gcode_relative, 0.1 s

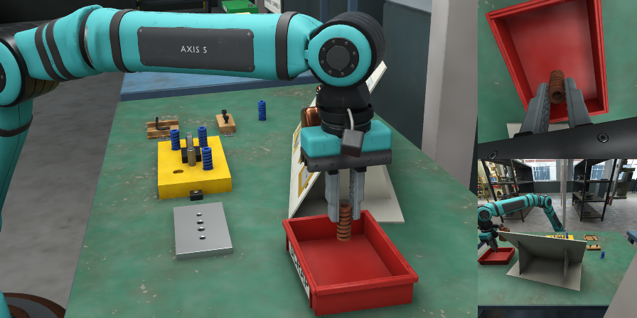R 558 -707 99, 0 0 -100, -92 40 0, 19. Camera 99 -1221 465, 46 80 -38, 85 -52 -6

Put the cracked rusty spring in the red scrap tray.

G91 G1 X0.0 Y-0.4 Z-11.3 A0.0 B0.0 C0.0 S0.0
